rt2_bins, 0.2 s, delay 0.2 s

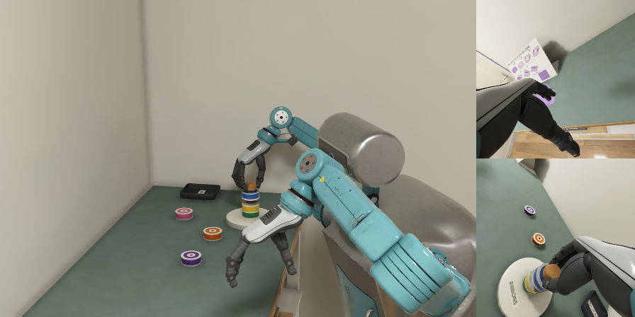R 248 -579 117, 0 0 -100, 100 9 0, 26, tips 16 25 125, 22 65 126, 4 66 125. L 453 150 205, 0 0 -100, -100 0 0, 96, tips 15 12 123, 21 -106 124, 4 -106 125. Base. Camera 807 1217 773, -27 -92 -29, -96 28 -1

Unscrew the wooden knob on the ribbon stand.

0 127 128 128 127 128 205 225 128 128 128 128 128 128 128 128 128 128 128 128 128 128 128 0 128 128 128 128 128 128 128 128 128 128 128 128
